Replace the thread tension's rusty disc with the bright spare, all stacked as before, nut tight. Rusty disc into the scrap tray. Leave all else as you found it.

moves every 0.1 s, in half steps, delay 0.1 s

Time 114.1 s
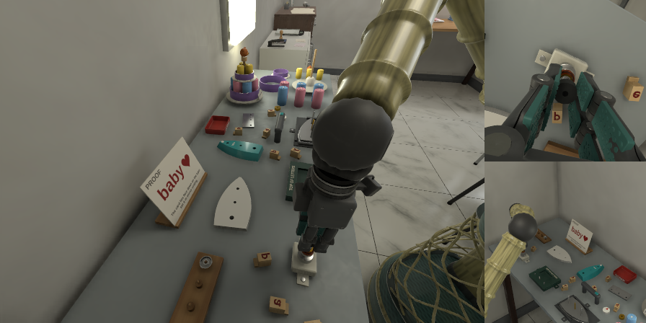C540 R531594305500600500500500400021e599490392

R501500498501388498500
R501500498501388498500e469550540
R501500498500390500500
R501500498500390500500e473548533
R501500498500390500500
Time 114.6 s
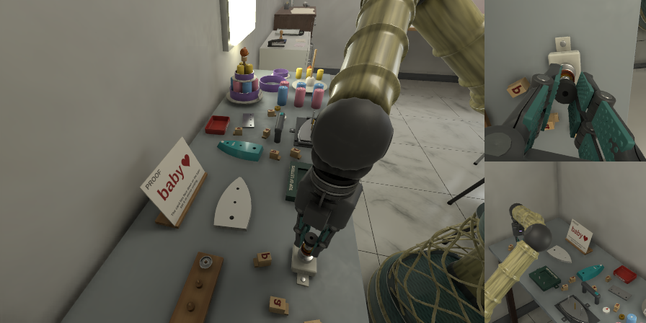C540 R531594305500600500586500449021e591502403

R501500498500388500500e476546525
R501500498502388501500
R501500498500390500500e480544520
R501500498500392500500
R500500500500394500500e481540517
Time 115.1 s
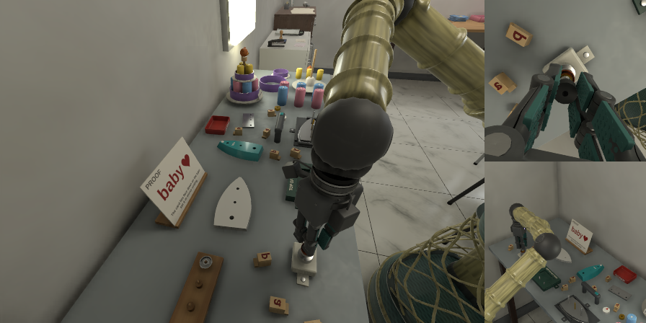C540 R531594305500600500588500548021e585514410

R500500500500396500500
R500498500500396500500e485536512
R501498498500394500500
R501498498500394500500e488532510
R500498500499394502500e486534510
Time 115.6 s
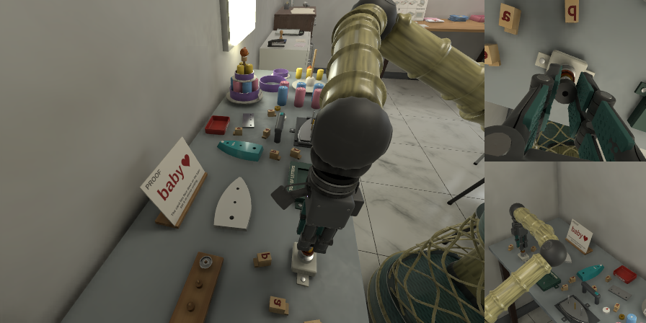C540 R531594305500600500508500600021e581524414

R500500500500394500500
R500498500500396500500e489530507
R501498498502396501500
R500500500502410501500e492522504
R500500500500452500500
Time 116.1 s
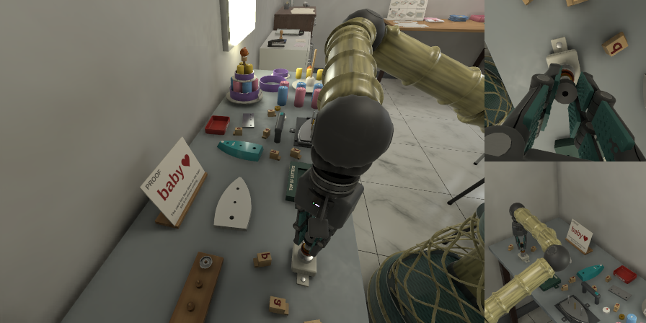C540 R531594305500600500422500562021e578532416

R500498500500486500500
hold
hold
R501490498
R499480504500504500500
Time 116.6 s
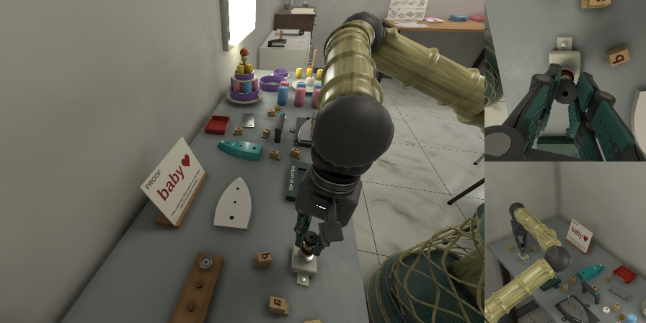C540 R531593305500600500414500552021e578533416

R493478525500516500500
R485484552500530500500e516498538
R479496569498538499500e520506552
R477512575500538500500e519512554
R478528573500538500500
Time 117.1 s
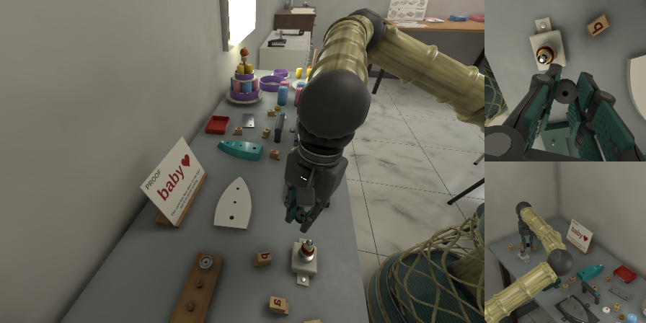C540 R527590317500600499428501570021e581532423

R477540568502538501500
R481550557502538501500
R486558544500538500500e508524531
R492560529500538500500e503526522
R494556517500534500500e498518510
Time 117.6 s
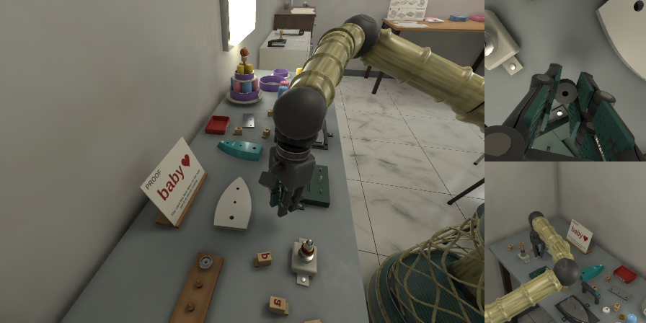C540 R522603333500600500458500591021e585537434

R498548506500522500500e497512503
R502536501e497514503
R502526501e497514503
R500518500
R501508498
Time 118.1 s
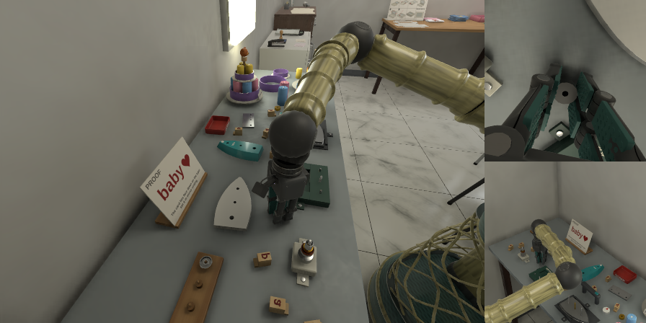C540 R521614334500600500470500595021e584541436

hold
hold
hold
R500500500500500500513
hold
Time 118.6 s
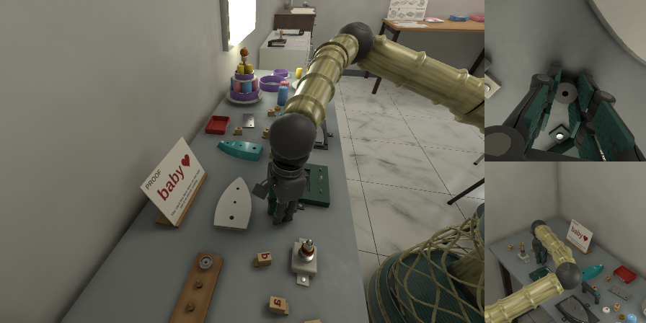C540 R521614334500600500470500595024e584542436

hold
hold
R501496498
R501480498
R501460498500502500495
R503440492500516500500
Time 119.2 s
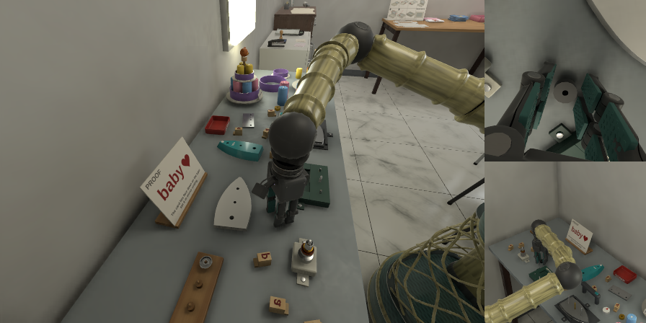C540 R521613334500600500470500595034e584541436

R506432483500530500500e505468487
R509434469502538501500e500466477
R514440456500540500500e497464467
R519448443500538500500e496462458
R521458435500538500500e492464450
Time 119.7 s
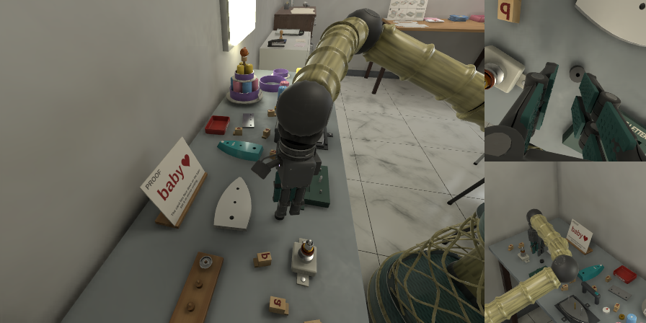C540 R523596328500600500496500600029e585532431

R523472430500538500500e489468447
R521486429500538500500
R520500433500538500500
R519512441500534500500
R513532464498522499500e488504474
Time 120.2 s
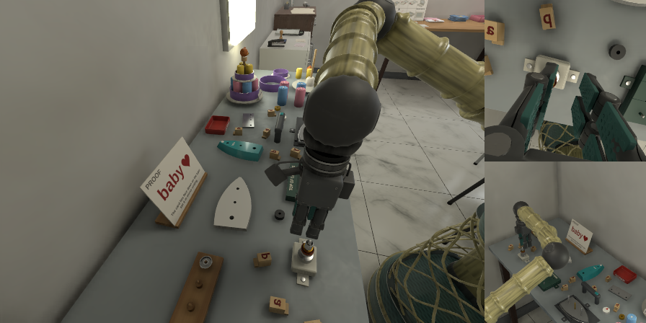C540 R530591308500600501535500594029e582522415

R505550487e487522495
R499548502e490522503
R499532502e495512502
R503514499e497508503
hold
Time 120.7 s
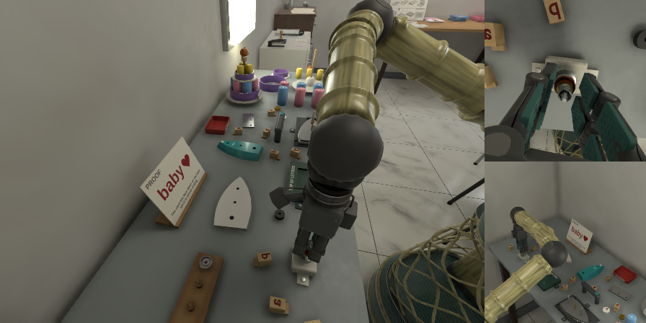C540 R531600305500600500541500591029e580526414

hold
R500500500
R500500500500500500471
R500500500
hold
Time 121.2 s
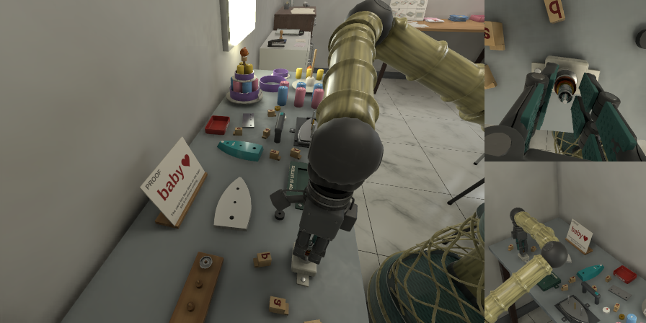C540 R531601305500600500541500591023e580527414

hold
R501496498
R500486500
R500472500
R500456500
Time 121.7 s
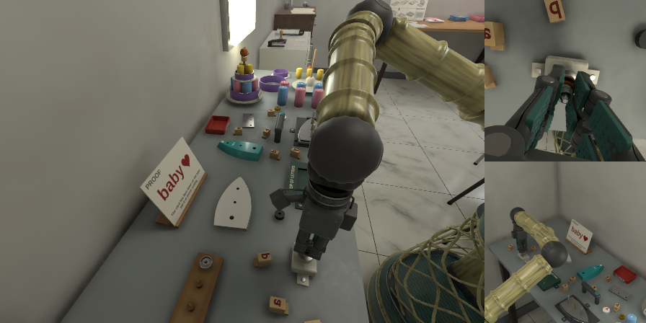C540 R531600305500600500541500591014e580526414

R497448503
R475462523502500501500e507494509
R452484544e501512520
R442516554
R446540551
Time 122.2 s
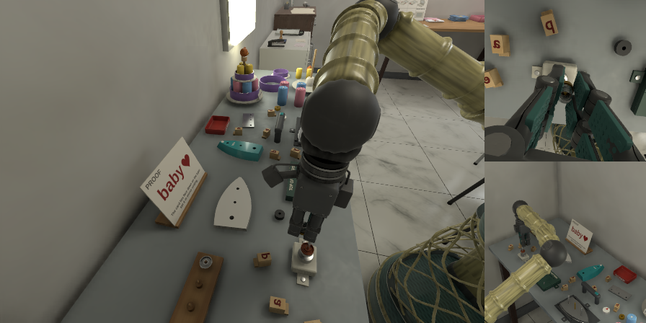C540 R524591312500600500541500591014e582525417

R459558536
R472566524e489536513
R484564514
R494558506
R499544502
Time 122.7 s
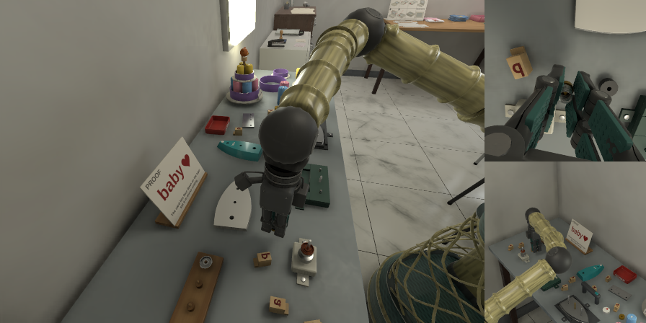C540 R515605319500600500541500591014e579532420

R503534499
R500526500
R500518500
R500508500
hold
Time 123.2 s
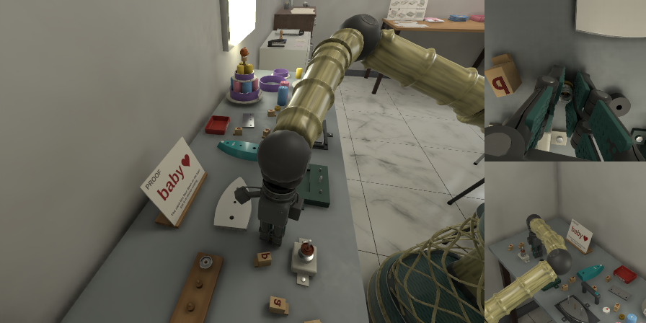C540 R515614320500600500541500591014e578535420

hold
R501500498500500500514
hold
hold
hold
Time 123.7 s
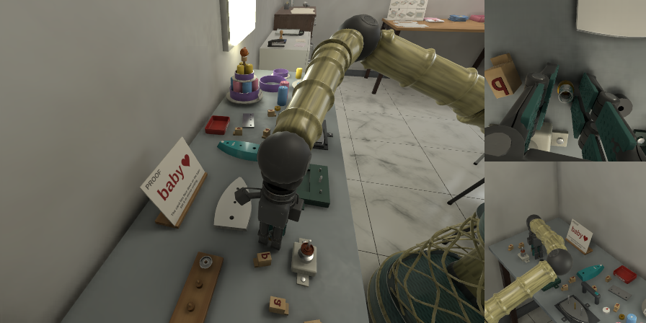C540 R515615319500600500541500591028e578535420

R500484500e501502504
R500458500
R505432498500500500507
R513412488
R528410474e514462490
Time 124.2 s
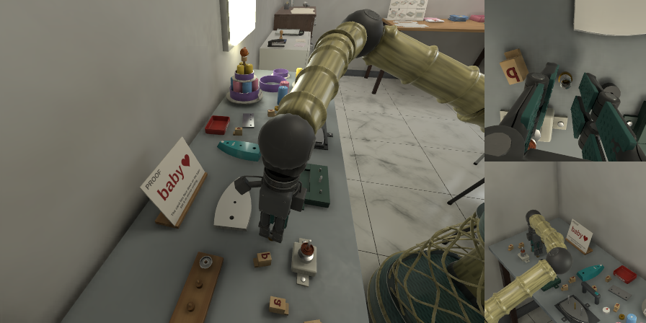C540 R516604319500600500541500591032e579532420

R545422457e511464483
R558452445e506470477
R562482440
R550520454
R525548479
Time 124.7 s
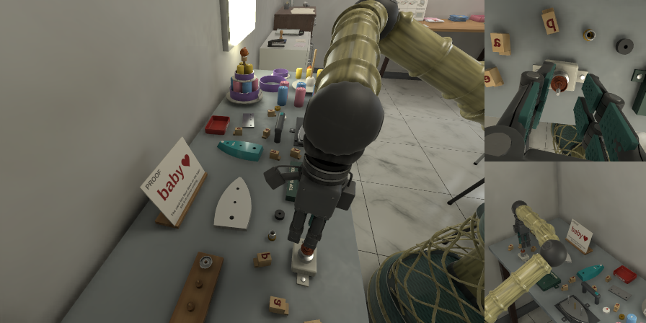C540 R530592306499600500540500591035e582523414

R506558496
R500546500e489524502
R500526500
R500510500
hold
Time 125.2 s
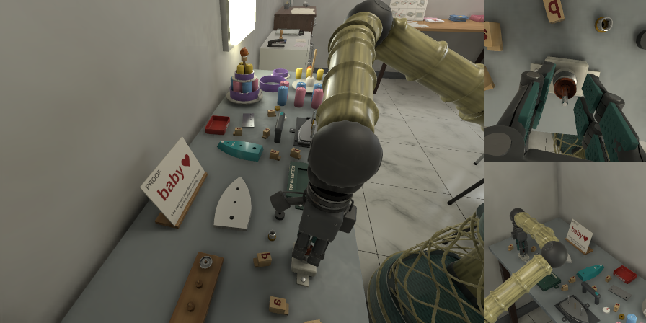C540 R531602305500600500541500591035e580527414

hold
hold
R500500500500500500465
hold
hold
hold
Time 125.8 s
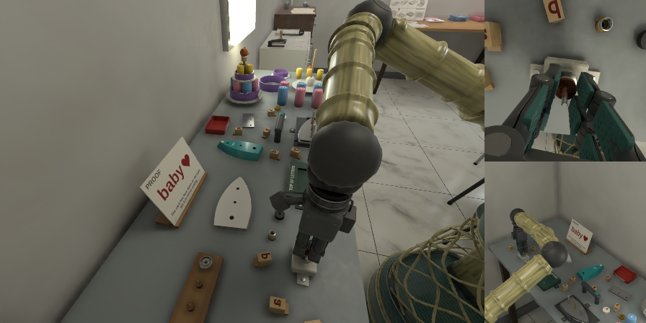C540 R531602305500600500541500591021e580527414

R501496498
R501484498
R500468500
R500450500
R498442506e511482504
R487448536500508500500e516488527
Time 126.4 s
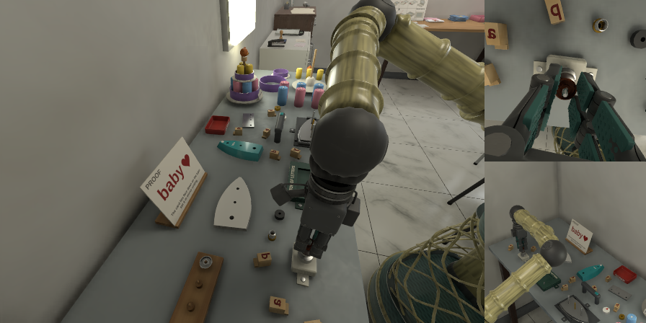C540 R531596305500600500540500591021e581524414

R472462571500518500500e523494549
R466476590500522500500e524502558
R462486593500522500500e524508558
R462490593500522500500e523508555
R464492593502522501500e524508551
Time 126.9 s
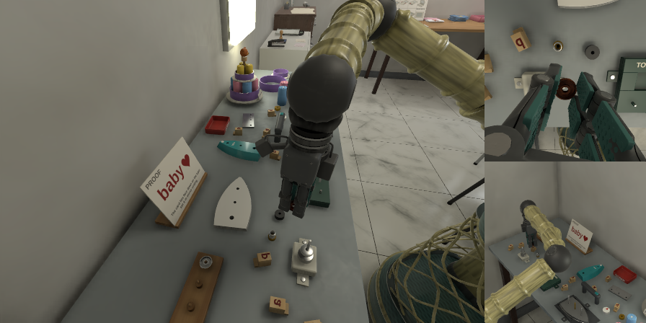C540 R522586326500600499555501583021e588524429

R463496595502522501500e523510549
R464498593503520499500e522512546
R464496593500520500500e520512544
R462498593500522500500e521512542
R464498593502522501500e521512537
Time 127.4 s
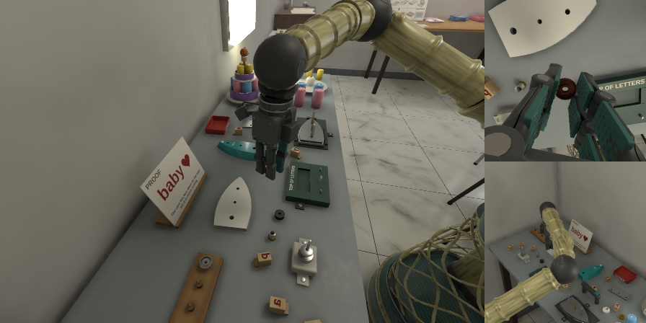C540 R513585349500600500569500572021e593526439

R462500595502522501500e519514535
R464502593502522501500e518514532
R464502593502522501500e515514529
R464502593502520501500e514512526
R462504593500520500500e513514524
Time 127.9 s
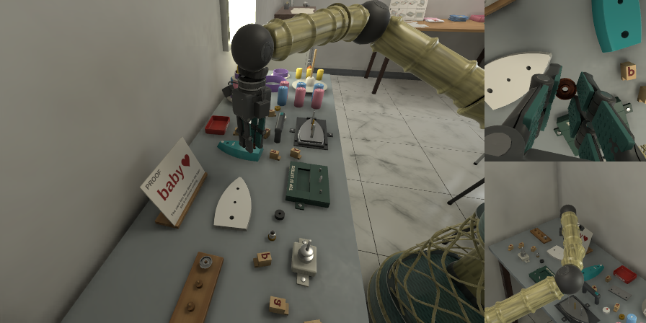C540 R503585375500600500583500556021e598530449

R462504593500522500500e511514521
R464506593502522501500e508514518
R465506591502522501500e507514515
R464508593502522501500e504514512
R462510593501520503500e500516511
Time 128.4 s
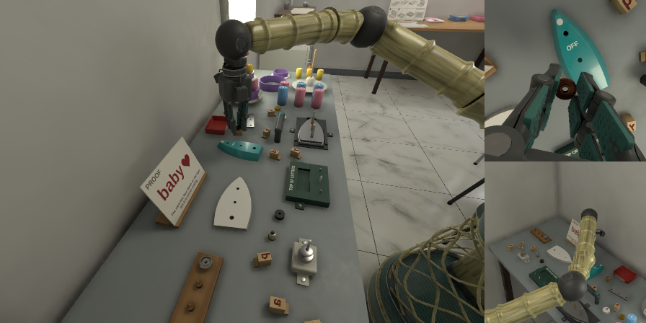C540 R492587403501600500593500537021e600535455

R462512593501520503500
R465514591502522501500
R465516591502522501500
R464518589502522501500e489520496
R466522583502520501500e485526495
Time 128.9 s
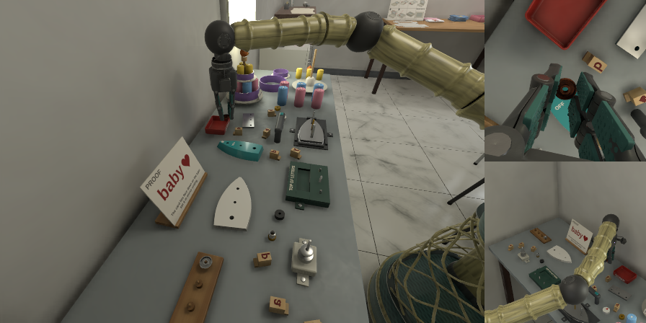C540 R483591426500600500598500519021e599538455

R469528574502520501500
R474530559502522501500
R483532541501522503500
R491532524501520503500
R496520511502512501500
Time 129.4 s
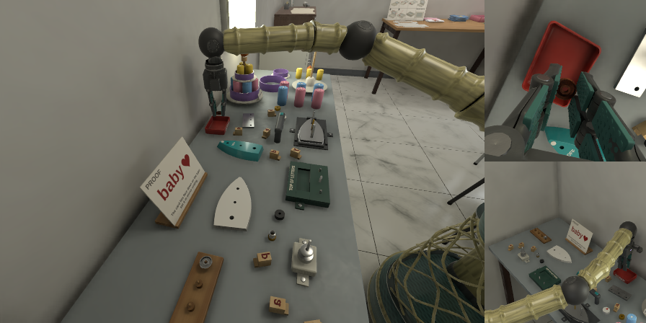C540 R475599444500600500600500499021e595544454

R498506499
hold
hold
hold
hold
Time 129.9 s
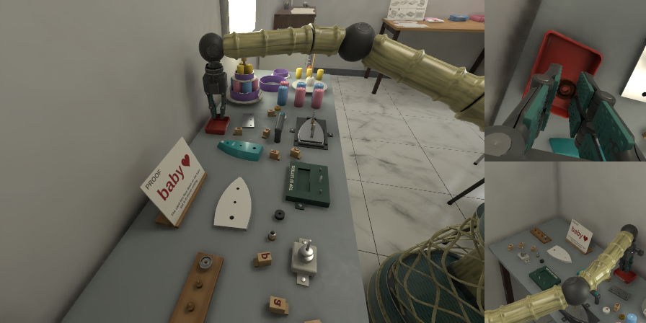C540 R474602446500600501600500494021e595545453

hold
R501496496
hold
hold
hold
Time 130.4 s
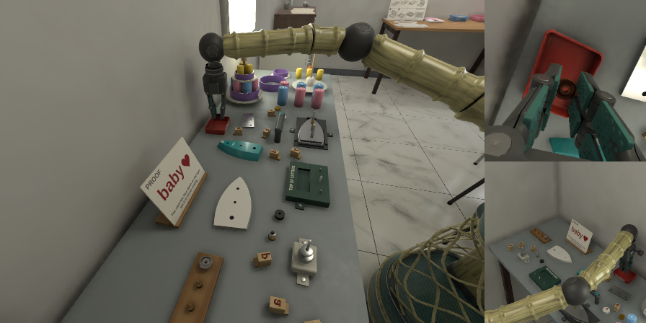C540 R474602446500600500600500494021e595544453

R497514497500506500500
R493532495500512500500
R494544498500512500500
R498544499500512500500
R502534501
